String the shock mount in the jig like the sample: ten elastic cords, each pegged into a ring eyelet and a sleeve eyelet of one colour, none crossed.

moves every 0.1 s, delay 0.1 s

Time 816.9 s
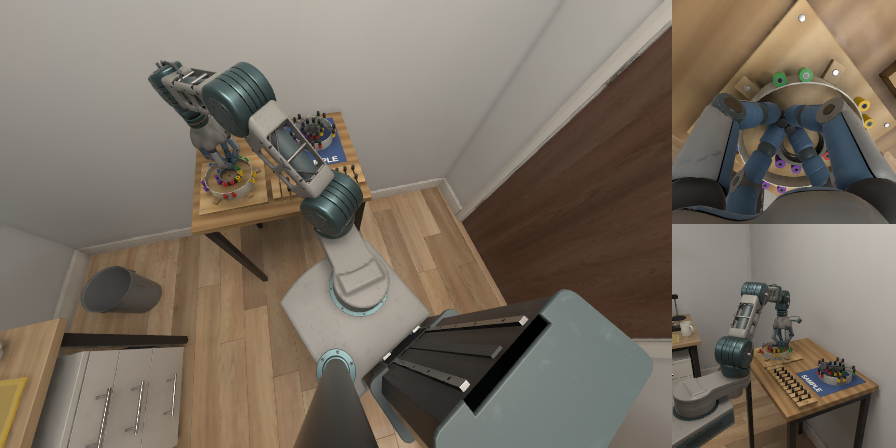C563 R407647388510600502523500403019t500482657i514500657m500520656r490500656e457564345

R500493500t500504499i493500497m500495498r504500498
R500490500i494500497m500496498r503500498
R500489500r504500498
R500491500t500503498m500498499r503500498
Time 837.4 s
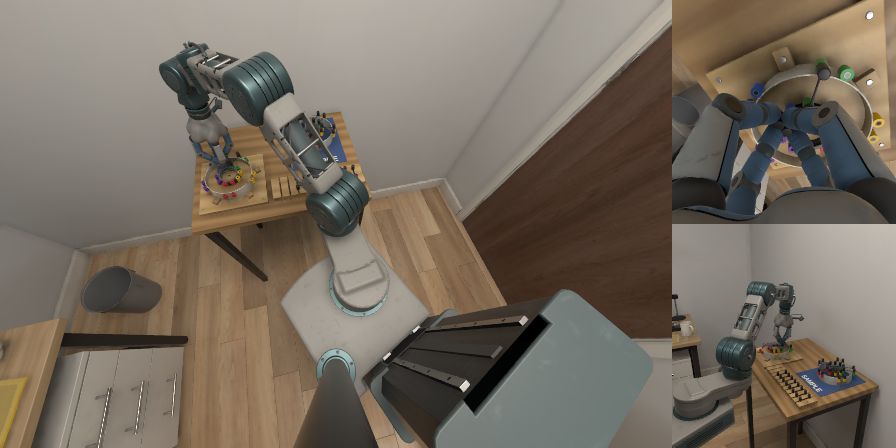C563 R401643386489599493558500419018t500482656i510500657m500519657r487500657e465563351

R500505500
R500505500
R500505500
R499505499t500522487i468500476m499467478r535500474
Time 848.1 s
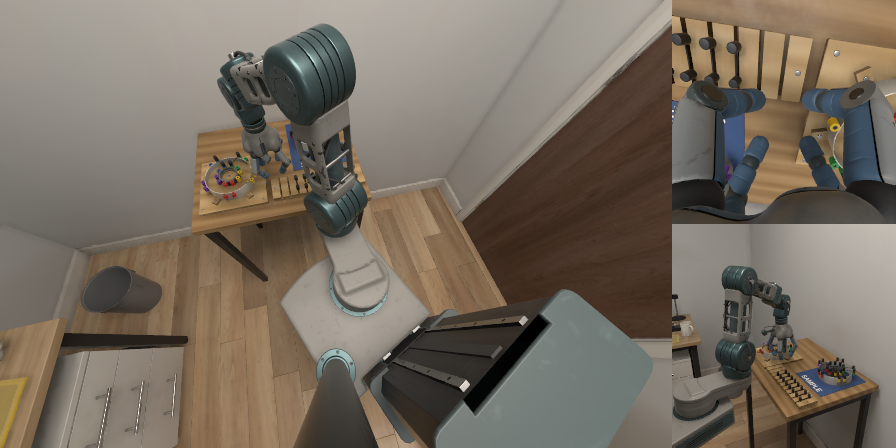C563 R450642377502600504416500555058t500461658i539500657m500538657r462500658e494544327

R530506491500543500500
R528510492500542500500
R521516494499532500500
R515520496499521500500
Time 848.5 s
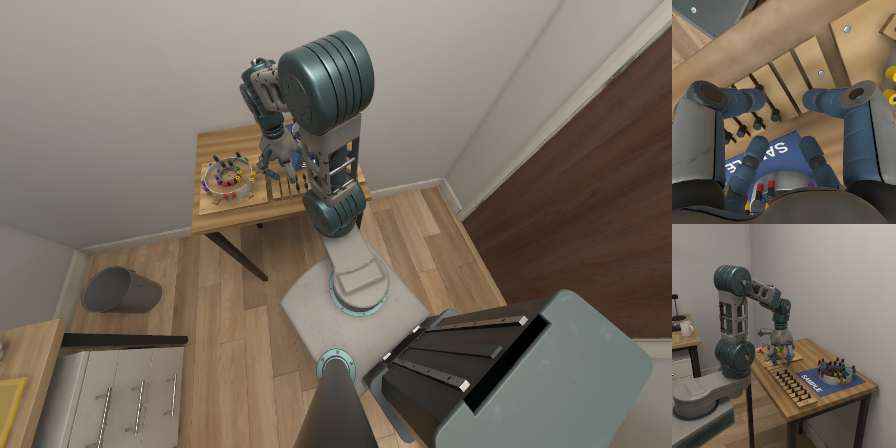C563 R461645373503600502458499591058t500461658i539500657m500538657r462500658e497543322

R508514498500510500500
R502505498
hold
R500500500
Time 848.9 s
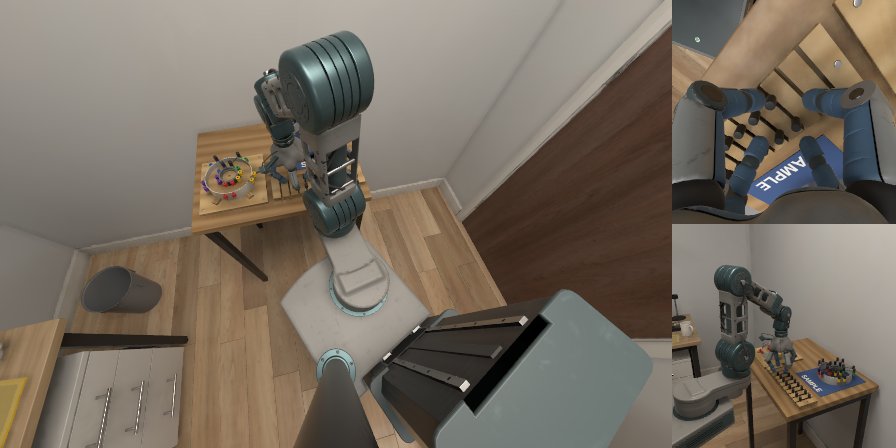C563 R465650372503600501477500597058t500461658i539500657m500538657r462500658e497544323

R500501500
R501504501
R501509501
R501511501
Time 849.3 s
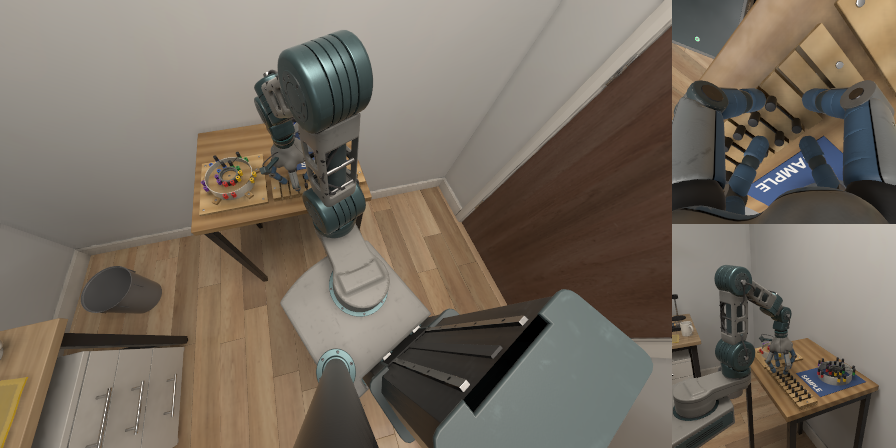C563 R466652372503600501476500597058t500461658i539500657m500538657r462500658e496544324

R501510501
R500506500
R500502500
hold
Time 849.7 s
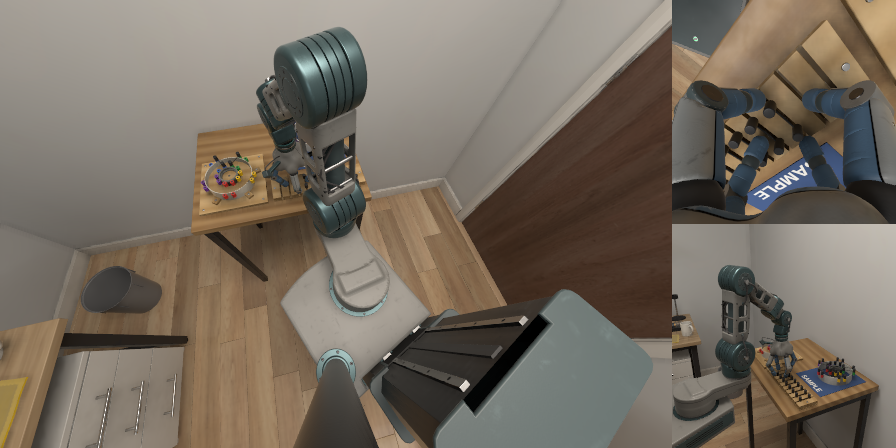C563 R466655372503600501476500597058t500461658i539500657m500538657r462500658e495544326

Rt500505500i495500500m500495500r505500500
hold
Rt500505500i495500500m500495500r505500500
Rt500505500i495500500m500495500r505500500
Rt500505500i495500500m500495500r505500500
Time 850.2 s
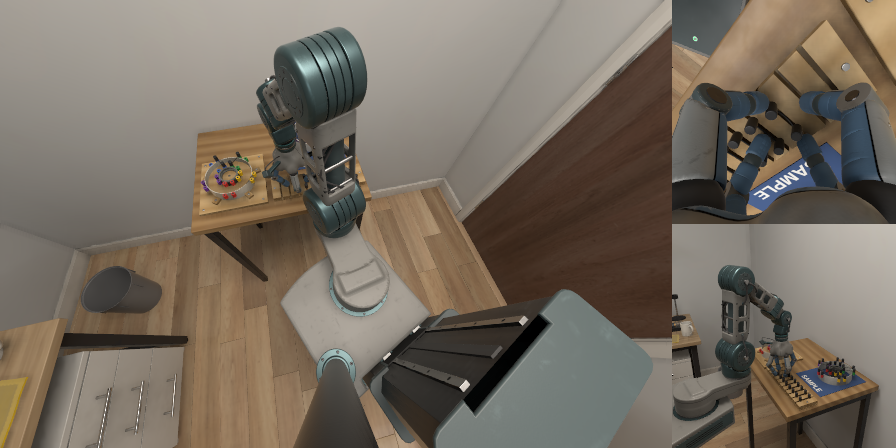C563 R466655372503600501476500597049t500466658i534500657m500534657r466500658e495544326

Rt500505500i495500500m500495500r505500500
Rt500505500i495500500m500495500r505500500
Rt500505500i495500500m500495500r505500500
Rt500505500i495500500m500495500r505500500
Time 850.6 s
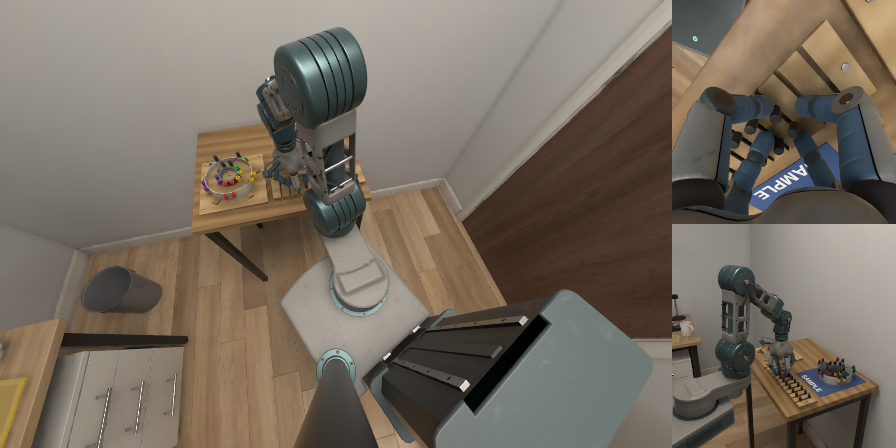C563 R466655372503600501476500597035t500473658i528500657m500528658r473500658e495544326

Rt500505500i495500500m500495500r505500500
Rt500505500i495500500m500495500r505500500
Rt500506500i495500500m500495500r505500500
Rt500506500i495500500m500495500r505500500
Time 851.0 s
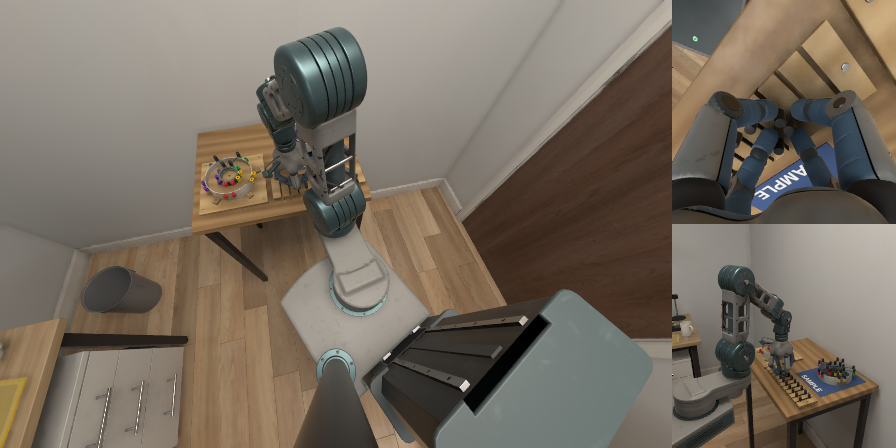C563 R466655372503600501476500597025t500479658i522500657m500523658r478500658e495544326

Rt500501500i495500500m500499500r505500500
Rt500500499i495500500r505500500
Ri495500500r505500500
Ri495500500m500499499r505500500
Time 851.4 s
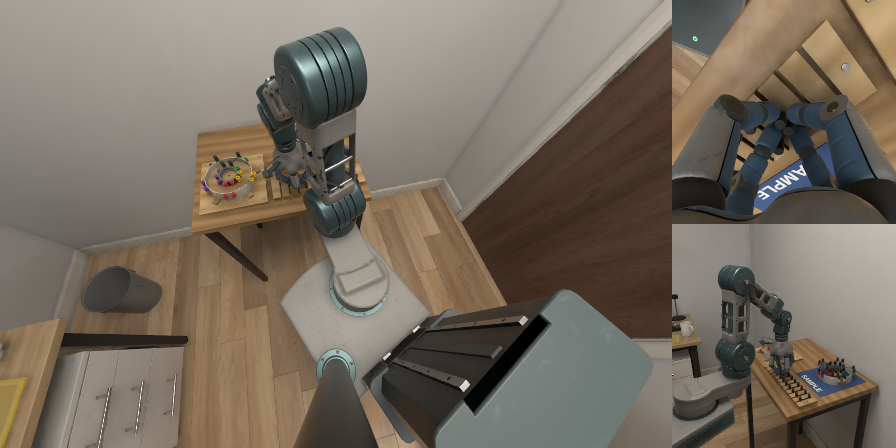C563 R466655372503600501476500597022t500481658i517500657m500522659r484500658e495544326

Ri495500500r505500500
Ri499500500m500497499r501500499
Rt500505498i494500496m500491496r507500496
Rt500509496i487500492m500485493r513500492
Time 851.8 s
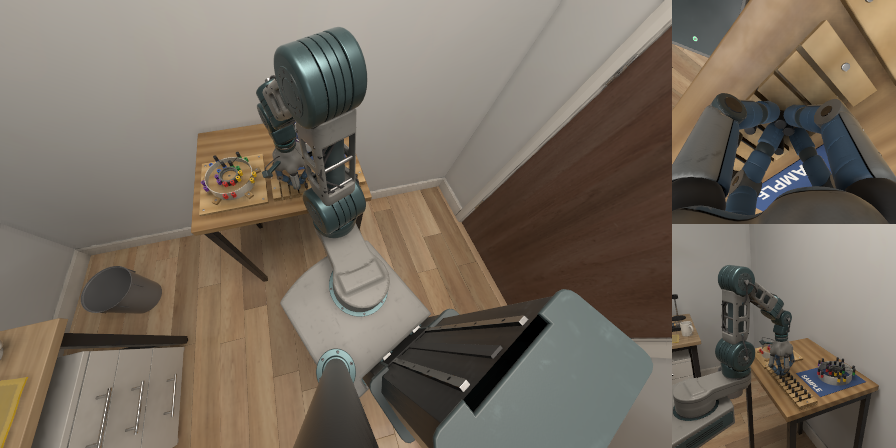C563 R466655372503600501476500597022t500480658i514500658m500522658r486500658e495544326

Rt500512494i483500490m500482491r517500490
hold
Ri485500491
Rt500510495
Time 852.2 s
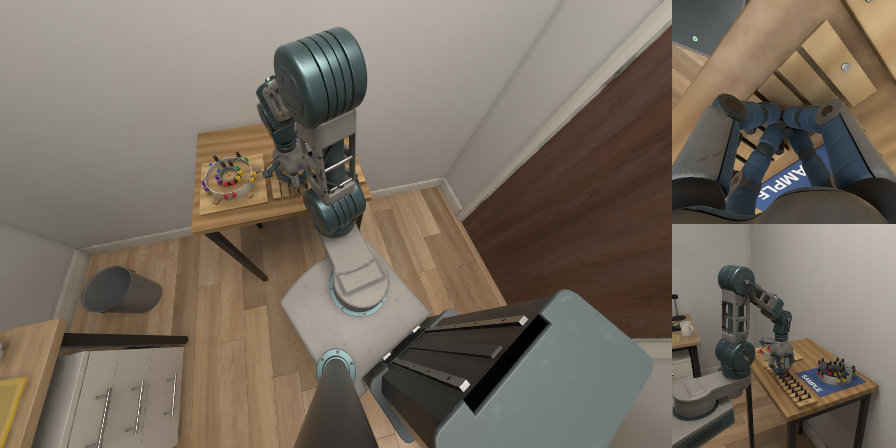C563 R466655372503600501476500597019t500482657i512500657m500520657r488500657e495544326

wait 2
R500486500500502500500t500518490i475500483m500473484r526500482
R498471500500506500500t500527483i463500470m500460472r538500469
R492461501500516499500t500528481i461500467m500458469r540500466
R482460502499527499500t500528481
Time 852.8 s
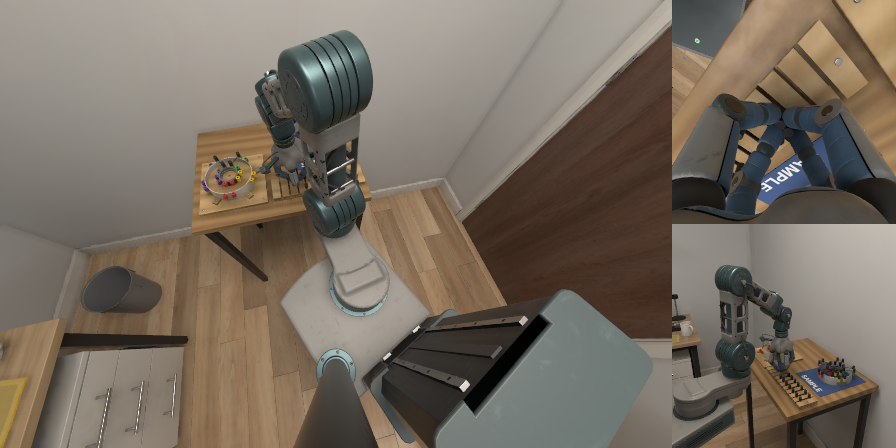C563 R465649372503600501480499598018t500482657i511500656m500519657r489500656e497544322

R466471504499534499500
R454484505500536499500i461500467m500459469
R448494506500535499500
R447499506500535500500
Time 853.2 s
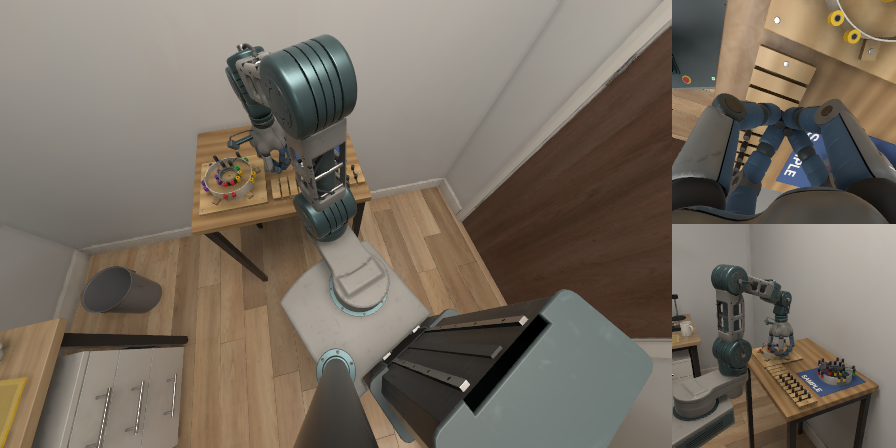C563 R450636374504600499532500595017t500483656i511500656m500519657r489500656e485544323

R448501507500535500500
R447501506500535500500
R447500506500535500500
R448500506500535500500
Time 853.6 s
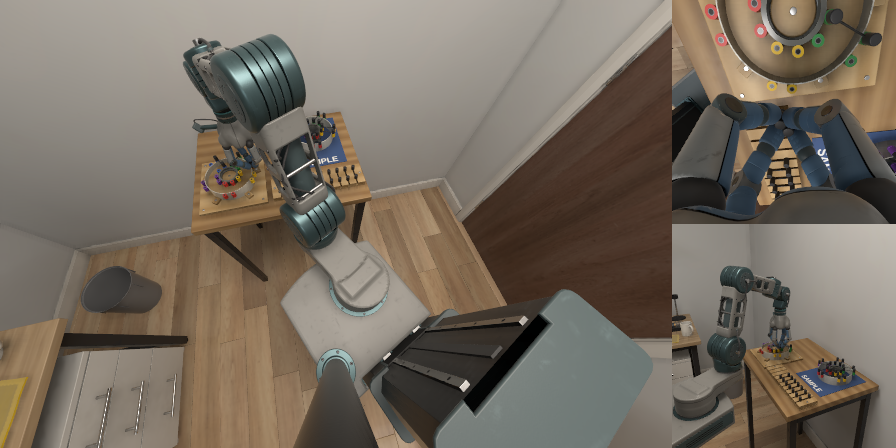C563 R430636376504600496571500571017t500483656i511500656m500519657r489500656e472547328

R448500506500535500500
R449501506500534501500
R455503506500531501500
R463507505500526501500
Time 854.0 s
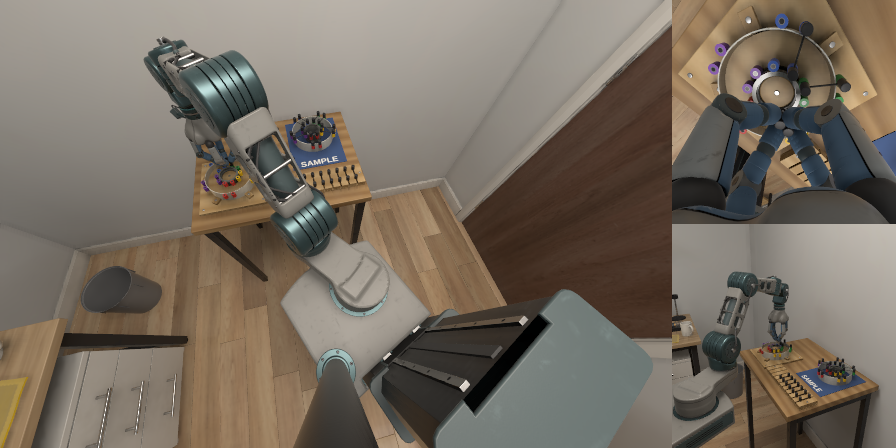C563 R407636379502600494596500526017t500483656i511500656m500519657r489500656e456555334

R477514503500519501500
R489518501500512501500
R497513501
R500505500501501500500
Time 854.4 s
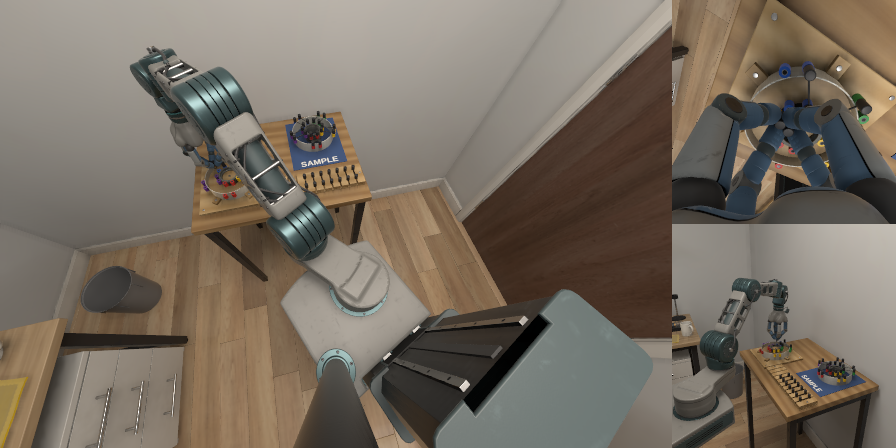C563 R396642380500600493600500496017t500483656i511500656m500519657r489500656e448562338

R500500500
hold
hold
R501502501
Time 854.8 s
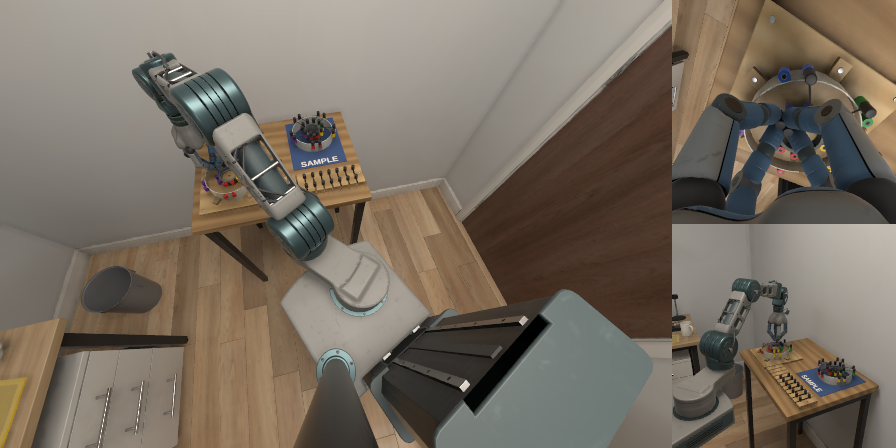C563 R396643380500600494600500496017t500483656i511500656m500519657r489500656e448562337

R501504501
R501505501
R501505500
R501506500
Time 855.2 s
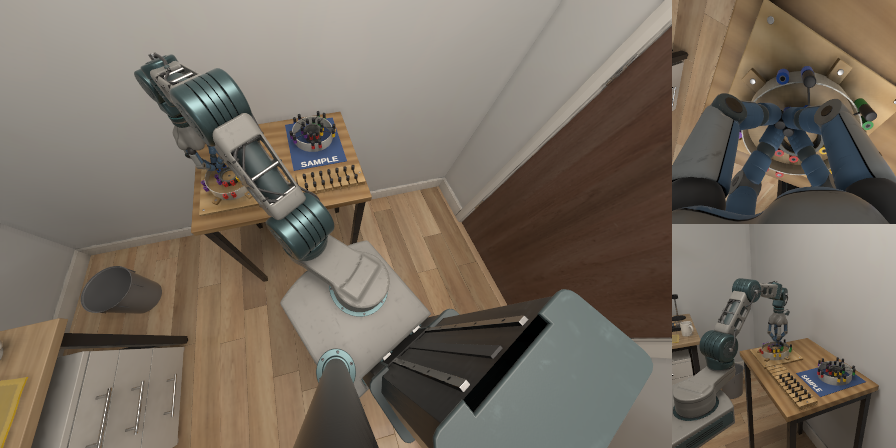C563 R396644381500600494600500496017t500483656i511500656m500519657r489500656e448562337

R500506500
hold
Ri461499467r540499467
Ri461499467r540499467
